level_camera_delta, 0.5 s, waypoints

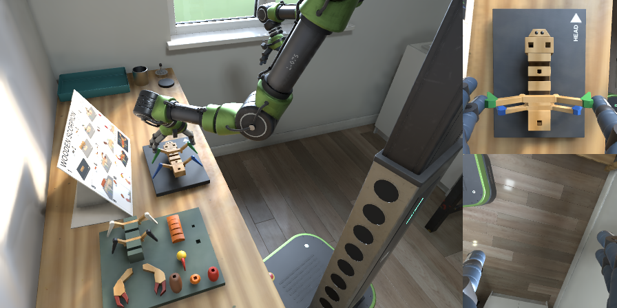R 218 644 1358, 0 100 0, -63 0 77, 126, tips 0 -75 146, 12 74 147, -12 74 147. L -186 722 870, -11 95 28, 96 2 29, 126, tips 0 70 146, 12 -78 144, -12 -69 147. Base. Camera 851, 2 66 75, 100 -3 0

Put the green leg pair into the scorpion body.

R500500500500500500500 L500519500500500500485t500491503i500500500m500515504
